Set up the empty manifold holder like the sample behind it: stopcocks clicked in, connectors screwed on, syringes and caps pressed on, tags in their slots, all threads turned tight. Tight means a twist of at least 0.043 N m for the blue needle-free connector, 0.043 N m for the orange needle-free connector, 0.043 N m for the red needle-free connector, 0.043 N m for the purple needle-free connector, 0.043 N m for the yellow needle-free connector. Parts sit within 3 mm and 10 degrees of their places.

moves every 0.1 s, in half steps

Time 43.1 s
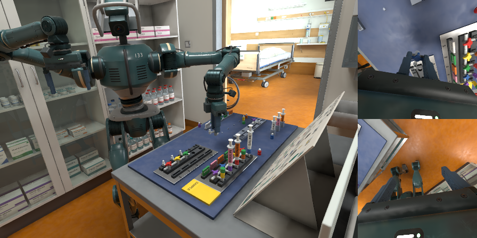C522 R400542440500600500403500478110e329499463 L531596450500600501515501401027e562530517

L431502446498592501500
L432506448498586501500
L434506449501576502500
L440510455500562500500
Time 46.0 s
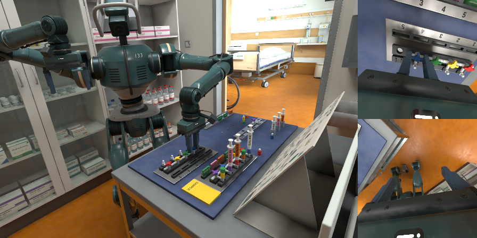C522 R400542440500600500403500478110e329500463 L508607432500600500430500428027e549535492

hold
hold
hold
hold
L500496500502500499510
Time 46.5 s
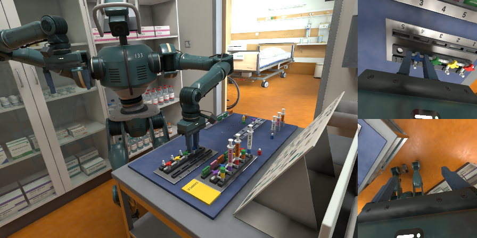C522 R400542440500600500403500478110e330499463 L508607432500600500430500428027e549535492

L500496500502500499508
L500498500
hold
hold
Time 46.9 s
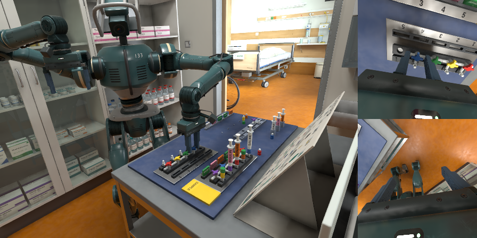C522 R400542440500600500403500478110e330499463 L508606431500600500430500428035e549535492

L500496500
L501488502
L507476505e506484506
L516468514e516478517
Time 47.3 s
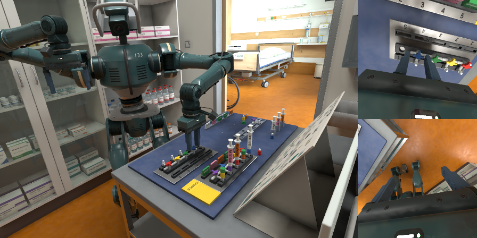C522 R400542440500600500403500478110e329499463 L509603432500600500430501428035e549533493

L539470531
L566478551
L585484566
L594490575500500500503
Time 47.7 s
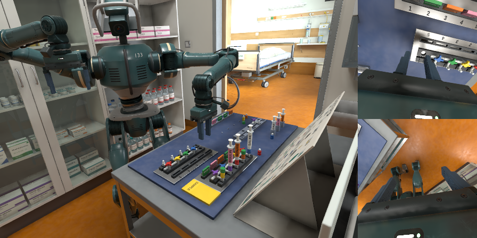C522 R400542440500600500403500478110e329499463 L523598444500600500430500428036e558530505

L597494578
L597496578
L597498578
L598498579
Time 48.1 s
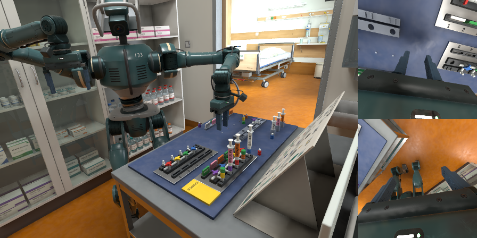C522 R400542440500600500403500478110e329499463 L544597461500600500430500428038e565531529

L598500579502498499500
L598500579
L598502579
L598504579
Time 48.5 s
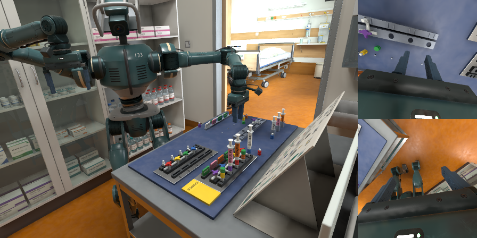C522 R400542440500600500403500478110e329499463 L565597478500600500431501428038e566532550

L596506576
L592506571
L579508564
Re500498500 L566512553e491506534
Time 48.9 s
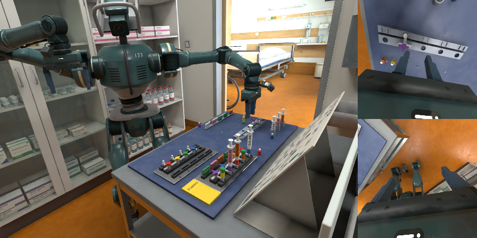C522 R400542440500600500403500478110e329499463 L583599493501600501431501428038e563532563

L549516537500498500500
L533518523
L516516514
L505510504
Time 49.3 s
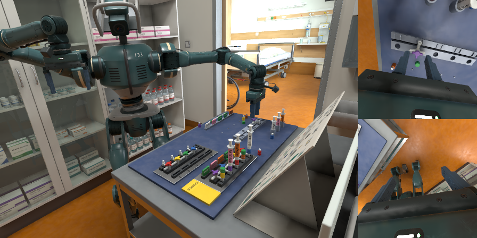C522 R400542440500600500403500478110e329499463 L589602498500600501431501427038e562533566

hold
hold
hold
L500508500
L500518500
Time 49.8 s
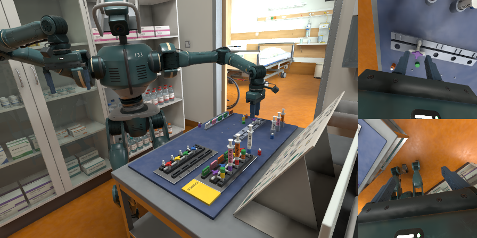C522 R400542440500600500403500478110e329499463 L589602498501600501431501427038e562533566

L500524500
L500522500
L498518501
L500512500
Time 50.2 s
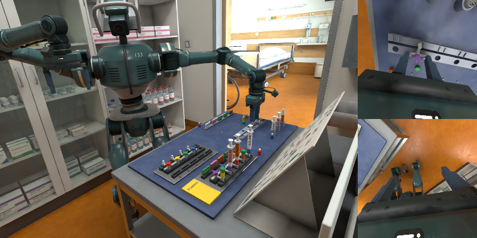C522 R400542440500600500403500478110e329499463 L589607498501600501431501427038e563533565

L500506500
L500504500
hold
L500500500500500500462
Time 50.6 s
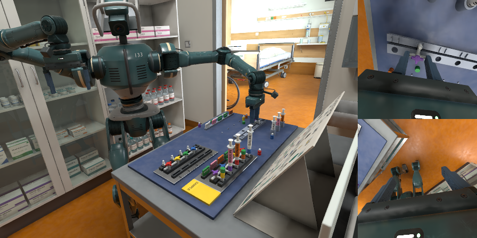C522 R400542440500600500403500478110e329499463 L589608498501600501431501427038e563533564

hold
hold
hold
hold
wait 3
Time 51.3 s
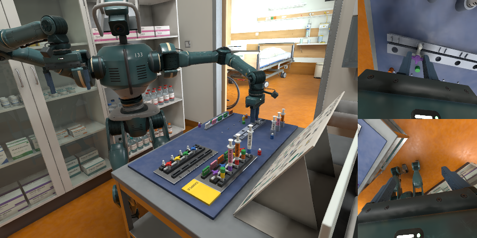C522 R400542440500600500403500478110e329499463 L589608498501600501431501427027e563533564

L500494500
L500486500
L497472499500498500500
L493460495500492500500
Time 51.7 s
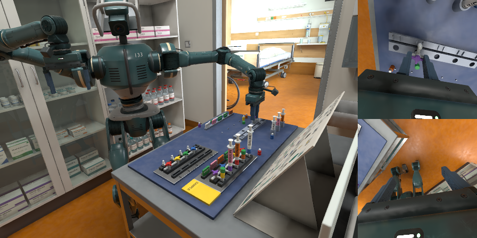C522 R400542440500600500403500478110e329499463 L589604498501600501432501426027e563533565

L474458480500474500500
L454464463500456500500
L434474449500436500500
L426482442500422500500
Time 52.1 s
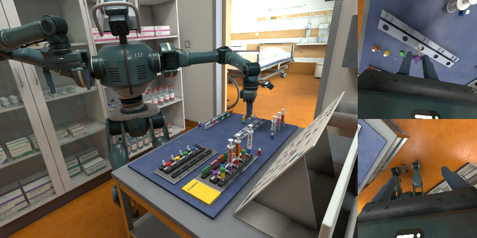C522 R400542440500600500403500478110e329499463 L578597489501600501464501407027e563532563

L423490439501410502500
L424494443500406500500
L427496443500402500500
L431496446498402501500
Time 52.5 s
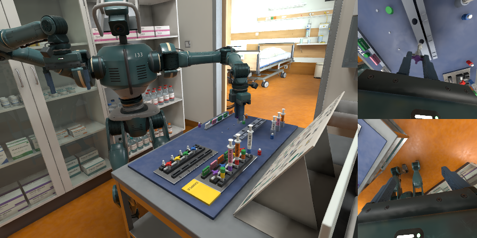C522 R400542440500600500403500478110e329499463 L563596476500600501531501405027e566532552

L433498450498402501500
Re502500499 L435500450499404498500e503492442
L435500450500404500500
L434498447498402501500
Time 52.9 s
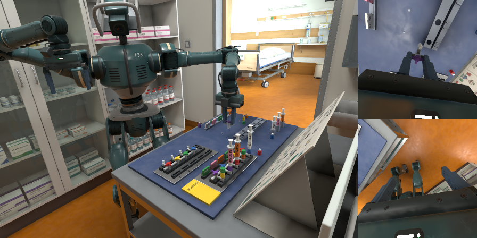C522 R400542440500600500403500478110e329499463 L549596466500600501585500447027e566531539

L432502448500404500500
L434502447500404500500
L431502446499404498500e484492427
L428504445499406498500
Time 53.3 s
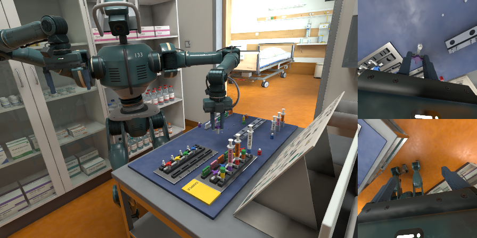C522 R400542440500600500403500478110e329499463 L534596454500600501599500514027e564530523

L430504444500414500500
L434508447498424501500
L440508455498440501500
L447510460498452501500
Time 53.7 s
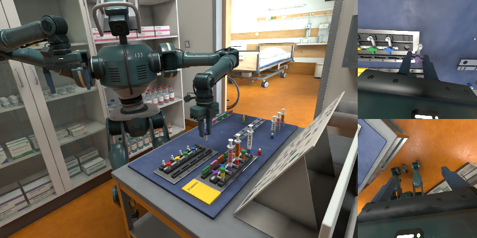C522 R400542440500600500403500478110e329499463 L520598443500600501580500561027e559530508

L461514469500466500500
L475516479500478500500
L488514490500488500500
L496510497
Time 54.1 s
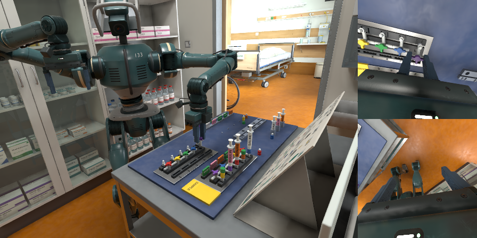C522 R400542440500600500403500478110e329499463 L516601440500600501570500572027e555532501

L500506500
hold
hold
hold
L500504500
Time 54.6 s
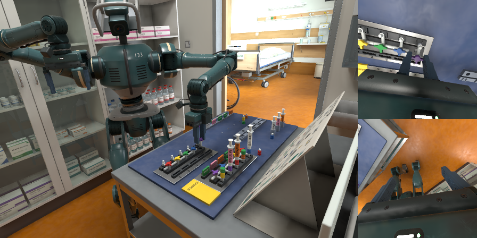C522 R400542440500600500403500478110e329499463 L516602440500600501570500572027e555532501

L500508500
L500510500
L500512500
L500518500
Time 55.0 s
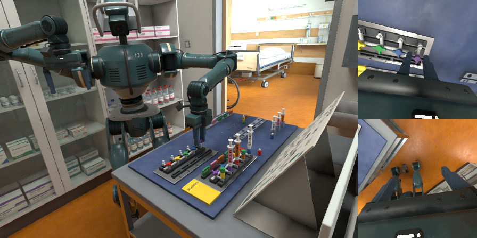C522 R400542440500600500403500478110e329499463 L515604440500600501570500572027e555533501

L500524500
L500528500
L500526500e499502498
L500530500
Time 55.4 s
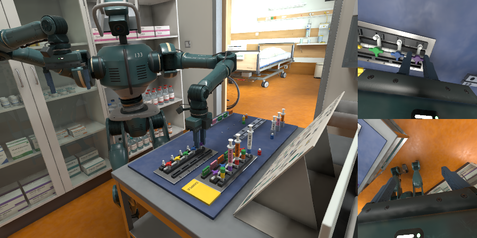C522 R400542440500600500403500478110e329499463 L516607440499600500570501572027e555534501

L500538500
L500540500
L500538500
L500528500
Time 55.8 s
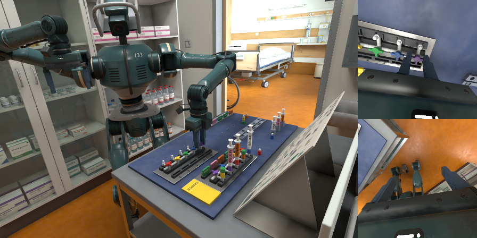C522 R400542441500600499403500478110e329499463 L516607440500600500570500572027e555534500

L500516500
L500506500
L500498500
L500496500500500500500
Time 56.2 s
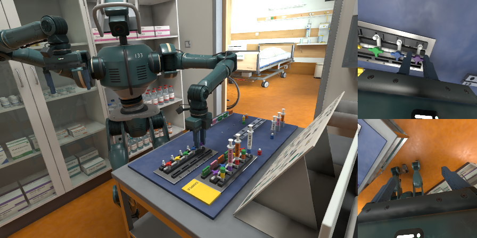C522 R400542440500600500403500478110e329499463 L516607440500600500570500572027e555534501

hold
hold
L500496500500500500510
L500496500500500500508
hold
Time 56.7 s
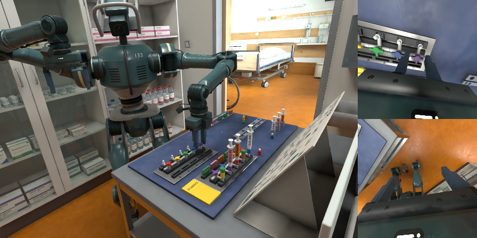C522 R400542440500600500403500478110e329499463 L516606440500600500570500572037e555533501

hold
L500500500
L500496500
L500490500
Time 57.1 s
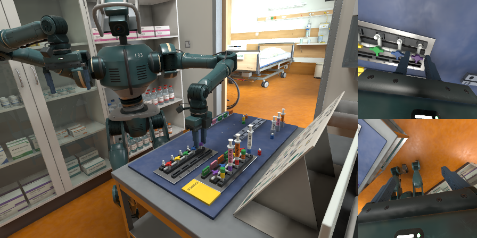C522 R400542440500600500403500478110e329499463 L516606440500600500570500572035e555533501

L508478503500498500500
L518472504500492500500
L542474512500482500500
L568484518500470500500
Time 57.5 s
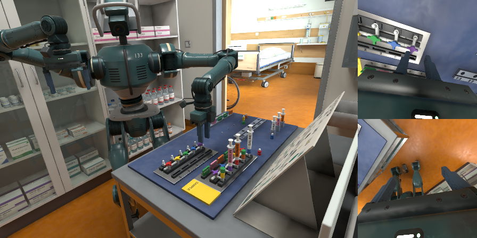C522 R400542440500600500403500478110e329499463 L522600441500600500563500578035e557531504

L595490522500452500500
L610494524500438500489
L616496527500426500500
L620498530502418499500e519496553
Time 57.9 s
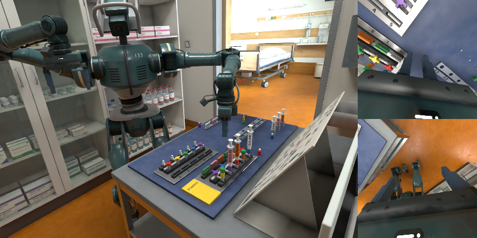C522 R400542440500600500403500478110e329499463 L545599447500600500519500598024e562532517

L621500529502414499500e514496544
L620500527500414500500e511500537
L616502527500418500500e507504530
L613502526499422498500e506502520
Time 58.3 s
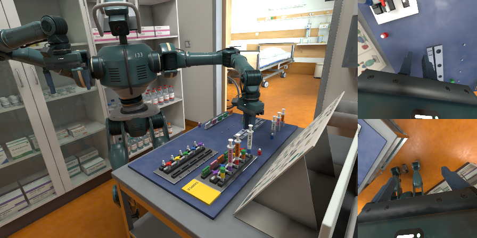C522 R400542440500600500403500478110e329499463 L571599453500600501458499591024e565531526

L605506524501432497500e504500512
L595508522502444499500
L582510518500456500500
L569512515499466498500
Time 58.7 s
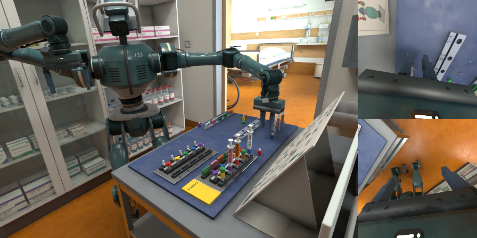C522 R400542440500600500403500478110e329499463 L590601458500600501427499568024e565532526

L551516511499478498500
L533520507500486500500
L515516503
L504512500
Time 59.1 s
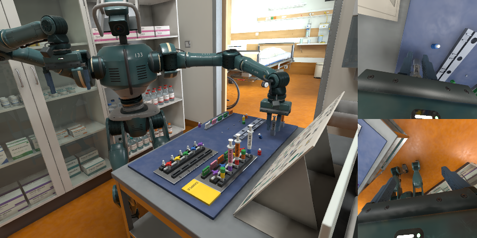C522 R400542440500600500403500478110e329499463 L596604459500600501421499561024e565533525

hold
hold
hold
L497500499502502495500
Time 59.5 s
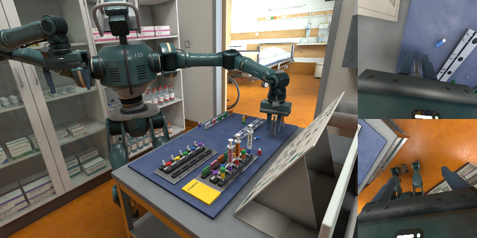C522 R400542440500600500403500478110e329499463 L596605459500600501421500561024e564534524

L494500501502506490500
L488498499505514479500
L485498501511520469500
L478498500516526462500
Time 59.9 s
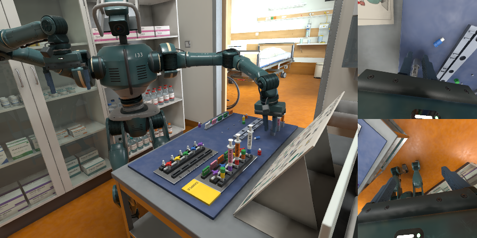C522 R400542440500600500403500478110e329499463 L593605459518598506429509570024e565533526

L476500501520528460500
L476500501521530459500
L476500501523530458500
L474500502526528459500e493494465
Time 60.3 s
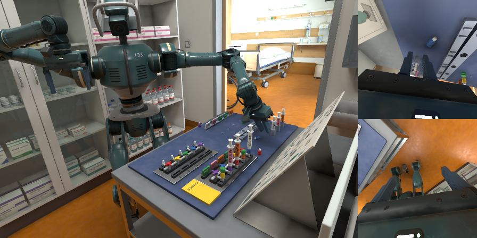C522 R400542440500600500403500478110e329499463 L588605459548586514451514586024e564532523

L474500502529524460500
L476500501531522461500
L477504503532522463500
L481508503527518470500
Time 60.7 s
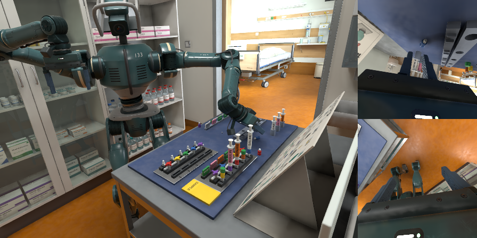C522 R400542440500600500403500478110e329499463 L583605460570568520467506594024e561533513

L485510501522512477500
L491510500513506486500
L496508500
L498506501
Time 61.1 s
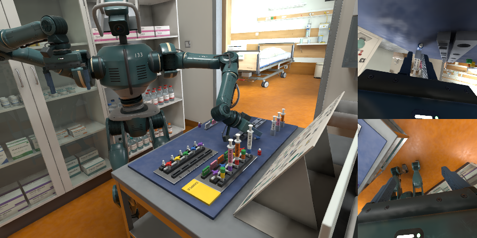C522 R400542440500600500403500478110e329499463 L581607460579557522473500596024e559535508

hold
hold
hold
L500504500
L501510502502502499500
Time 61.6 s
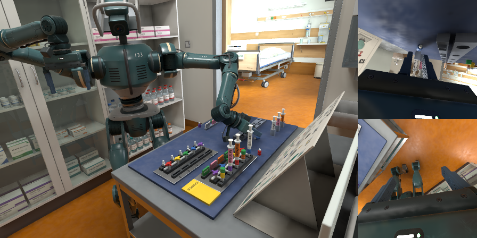C522 R400542440500600500403500478110e329499463 L581608460579558522473500596024e559535507

L501520502502504499500
L501526502
L501520502
L500514500
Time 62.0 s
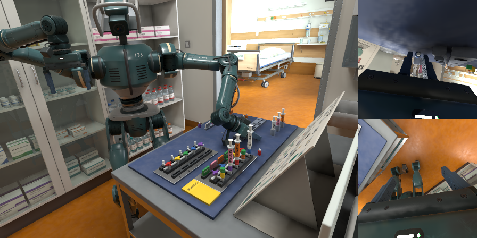C522 R400542440500600500403500478110e329499463 L581612460579557521475499597024e558537507

hold
hold
L500502500501502502497
hold
hold
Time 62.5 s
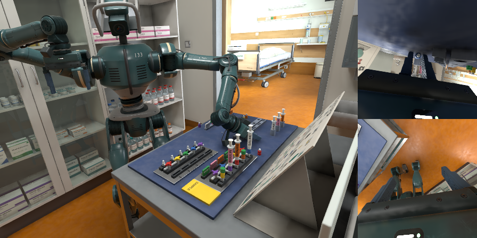C522 R400542440500600500403500478110e329499463 L581612460579557521476499597021e558537507

L503502501500500500497
hold
L501502502500498500497
hold
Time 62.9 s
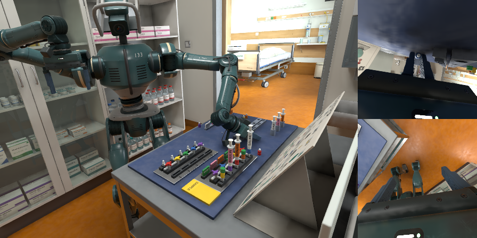C522 R400542440500600500403500478110e329499463 L581612460579557521475499597015e558538507

L500502500501500502497
hold
L500502500500500500497
hold
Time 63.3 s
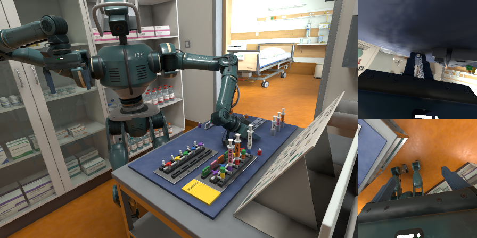C522 R400542440500600500403500478110e329499463 L581612460579557521475499597012e558538506

hold
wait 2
L500498500
L500492500
L502478499
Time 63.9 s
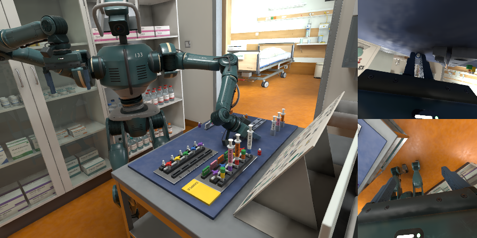C522 R400542440500600500403500478110e329499463 L581611460579557521475499597012e558537507

L502466499
L502460499504502503500
L500460500509506504500
L502468499521516509500
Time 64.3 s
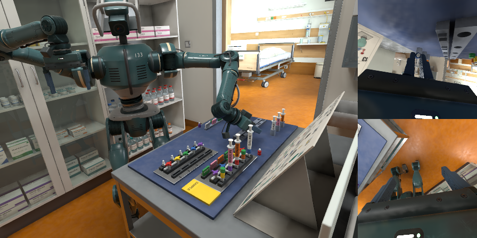C522 R400542440500600500403500478110e329499463 L582603460579558521478494597012e559534509

Re502500499 L502480499537528514500e503476505
L502490499551538520500
L503496496558546524500
L503500496560550527500
